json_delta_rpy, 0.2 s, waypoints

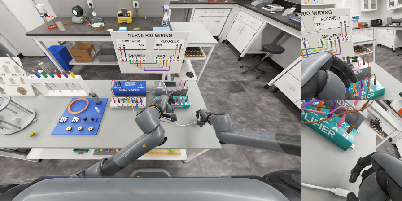R 451 -325 24, -1 0 -100, 99 -13 -1, 8, tips 17 29 108, 26 64 109, 6 43 75, -13 40 66. L 442 -112 206, 21 -58 -79, -96 1 -26, 28, tips 17 -25 124, 26 -69 125, 6 -69 124, -13 -41 67. Base. Head 0 52. Camera 126 0 661, 62 0 -79, 0 -100 0

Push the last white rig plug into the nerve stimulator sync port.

{"right": {"position": {"x": -0.5, "y": 0.5, "z": -6.2}, "rotation": {"roll": 0.1, "pitch": 0.0, "yaw": 0.0}, "thumb": {"thumb_x": 0.0, "thumb_y": -0.5, "thumb_z": 0.2}, "index": {"index_x": 0.0, "index_y": 0.4, "index_z": -0.1}, "middle": {"middle_x": 0.0, "middle_y": 0.1, "middle_z": -0.1}, "ring": {"ring_x": -0.3, "ring_y": 0.7, "ring_z": -0.6}}, "left": {"position": {"x": -22.5, "y": -27.1, "z": 2.8}, "rotation": {"roll": -3.1, "pitch": -0.6, "yaw": -1.7}, "thumb": {"thumb_x": -0.1, "thumb_y": 0.6, "thumb_z": -0.9}, "index": {"index_x": 0.0, "index_y": -0.2, "index_z": 0.6}, "middle": {"middle_x": 0.0, "middle_y": 0.2, "middle_z": -0.1}, "ring": {"ring_x": 0.0, "ring_y": 0.4, "ring_z": 0.2}}}
